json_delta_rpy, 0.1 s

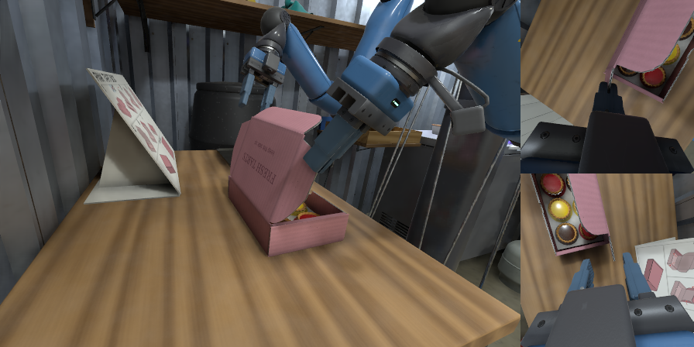R 541 -213 1033, 39 31 -87, 92 -19 35, 45. L 600 69 985, 33 -41 -85, -94 -15 -29, 2. Base. Camera 834 295 1068, -51 -80 -32, -85 52 7

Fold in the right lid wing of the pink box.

{"right": {"position": {"x": 5.4, "y": 1.9, "z": -11.7}, "rotation": {"roll": 0.3, "pitch": 0.7, "yaw": 0.0}}, "left": {"grip": 0.00}}
